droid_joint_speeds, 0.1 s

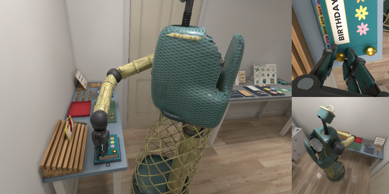R joints 63 -15 78 94 -116 -88 20, 350 405 879, 1 0 -100, -100 -5 -1, 24. Torso joints 825. Base. Camera -16 912 1596, 23 -84 -50, -95 -30 8

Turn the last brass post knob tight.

[0.24, -0.06, -0.19, 0.00, 0.18, 0.25, -1.89, 0.79, 0.007, 0.000, 0.000, 0.00]
